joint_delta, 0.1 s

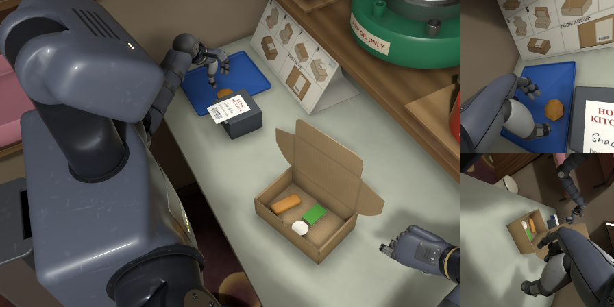R joints 37 26 -29 79 87 -94 -111, 523 -129 177, 24 36 -90, -66 74 12, 47, tips 15 5 124, 15 89 125, 6 44 74, -10 41 66, -22 39 60. L joints -2 25 45 89 22 -68 0, 386 642 100, 2 -3 -100, -74 -67 0, 53, tips 15 -13 124, 23 -81 125, 6 -81 126, -10 -40 66, -21 -39 59. Torso joints 827. Base. Camera 124 -419 1064, 15 61 -78, 93 -35 -10

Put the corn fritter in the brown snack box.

R500500500500500500500499t500500500i501500500m500500500r500500500l500500500 L504500497487499511497501t500500500i500500500m500500500r500500500l500500500 B500500500
